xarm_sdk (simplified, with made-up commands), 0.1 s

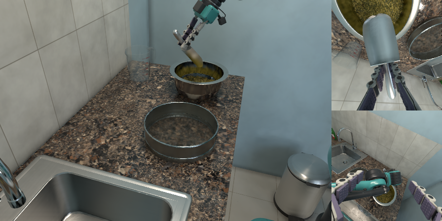R 446 -264 577, 81 28 -51, 38 -92 9, 116. L 682 -214 250, 49 28 -83, -66 74 -14, 16. Camera 462 721 599, 24 -79 -57, -95 -30 1
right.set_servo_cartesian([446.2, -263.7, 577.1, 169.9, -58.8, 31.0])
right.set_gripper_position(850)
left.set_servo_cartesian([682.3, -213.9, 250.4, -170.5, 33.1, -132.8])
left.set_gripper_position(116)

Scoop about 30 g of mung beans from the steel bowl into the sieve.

right.set_servo_cartesian([446.1, -263.6, 577.1, 169.8, -58.8, 31.1])
left.set_servo_cartesian([682.2, -214.0, 247.1, -170.8, 33.6, -132.8])
left.set_gripper_position(0)
